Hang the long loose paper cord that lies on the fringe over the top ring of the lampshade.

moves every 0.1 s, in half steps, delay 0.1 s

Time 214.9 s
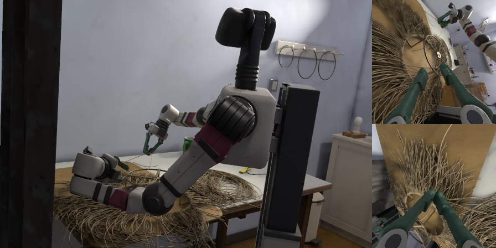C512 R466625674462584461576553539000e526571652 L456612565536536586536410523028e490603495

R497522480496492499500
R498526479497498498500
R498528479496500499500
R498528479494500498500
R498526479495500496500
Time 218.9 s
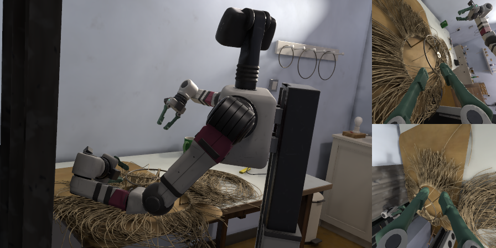C512 R481594684453580463576558529024e544554659 L456612565536536586536410523028e490603495

hold
hold
hold
hold
hold
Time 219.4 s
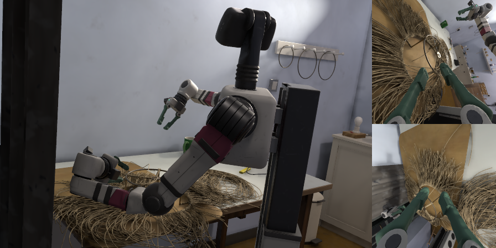C512 R481594684454580463576558529024e544554659 L456612565536536586536410523028e490603495

R500500500
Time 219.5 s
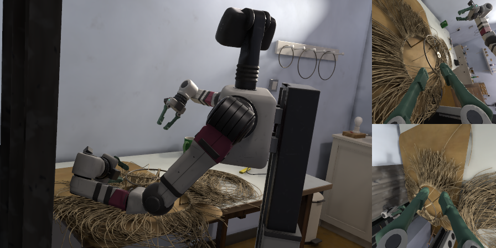C512 R481594684454580463576558529024e544554659 L456612565536536586536410523028e490603495

done
